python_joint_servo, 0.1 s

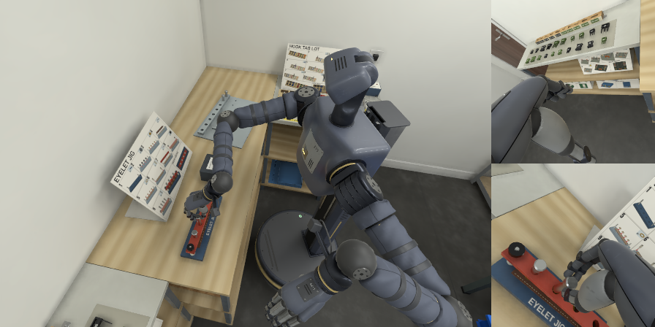R joints 77 6 -88 89 40 -89 93, 556 71 125, 0 4 -100, 99 -16 -1, 13, tips 14 31 124, 23 59 126, 6 61 125, -10 43 56, -22 42 51. L joints 126 111 -89 136 -98 94 -144, 328 442 316, 0 0 -100, -97 -26 0, 96, tips 15 12 123, 21 -106 124, 4 -106 125, -13 -107 122, -28 -104 102. Torso joints 697. Base. Camera 475 560 990, -13 -64 -76, -98 17 2
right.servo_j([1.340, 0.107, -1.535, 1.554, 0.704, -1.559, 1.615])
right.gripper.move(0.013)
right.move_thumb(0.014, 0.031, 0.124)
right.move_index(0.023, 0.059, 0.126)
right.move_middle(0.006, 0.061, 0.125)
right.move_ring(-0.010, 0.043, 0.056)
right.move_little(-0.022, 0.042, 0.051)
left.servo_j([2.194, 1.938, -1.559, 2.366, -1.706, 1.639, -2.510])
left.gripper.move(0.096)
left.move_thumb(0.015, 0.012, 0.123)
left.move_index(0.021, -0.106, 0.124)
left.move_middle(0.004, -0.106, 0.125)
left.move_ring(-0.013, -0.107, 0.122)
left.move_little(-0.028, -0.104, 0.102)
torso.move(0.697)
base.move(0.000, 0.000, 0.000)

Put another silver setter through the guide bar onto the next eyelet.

right.servo_j([1.334, 0.108, -1.538, 1.555, 0.697, -1.557, 1.618])
right.gripper.move(0.000)
right.move_thumb(0.016, 0.053, 0.116)
right.move_index(0.021, 0.047, 0.121)
right.move_middle(0.005, 0.051, 0.120)
right.move_ring(-0.011, 0.043, 0.056)
